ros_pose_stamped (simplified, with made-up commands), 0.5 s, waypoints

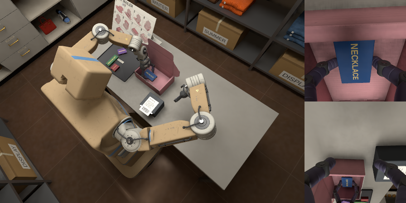R 414 -234 147, 0 35 -94, -100 0 0, 64, tips 0 -41 146, 0 40 147. L 448 76 21, 0 -21 -98, 100 0 0, 49, tips 0 33 146, 0 -33 146. Base. Camera 15 -493 1125, 24 34 -91, 68 -73 -9
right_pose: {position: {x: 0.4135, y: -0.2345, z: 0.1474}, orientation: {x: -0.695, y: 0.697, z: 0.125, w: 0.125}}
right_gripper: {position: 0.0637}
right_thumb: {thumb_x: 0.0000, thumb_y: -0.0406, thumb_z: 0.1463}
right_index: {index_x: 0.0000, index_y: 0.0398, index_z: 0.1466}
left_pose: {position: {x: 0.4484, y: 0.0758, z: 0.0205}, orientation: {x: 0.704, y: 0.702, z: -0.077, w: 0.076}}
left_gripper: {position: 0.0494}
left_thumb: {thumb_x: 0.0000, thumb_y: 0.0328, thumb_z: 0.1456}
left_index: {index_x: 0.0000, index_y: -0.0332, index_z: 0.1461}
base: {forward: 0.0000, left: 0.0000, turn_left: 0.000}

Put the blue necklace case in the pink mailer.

right_pose: {position: {x: 0.4134, y: -0.2344, z: 0.1475}, orientation: {x: -0.695, y: 0.697, z: 0.124, w: 0.125}}
right_gripper: {position: 0.0640}
right_thumb: {thumb_x: 0.0000, thumb_y: -0.0405, thumb_z: 0.1463}
right_index: {index_x: 0.0000, index_y: 0.0401, index_z: 0.1466}
left_pose: {position: {x: 0.4488, y: 0.0758, z: 0.0212}, orientation: {x: 0.704, y: 0.702, z: -0.077, w: 0.076}}
left_gripper: {position: 0.0731}
left_thumb: {thumb_x: 0.0000, thumb_y: 0.0469, thumb_z: 0.1458}
left_index: {index_x: 0.0000, index_y: -0.0466, index_z: 0.1464}
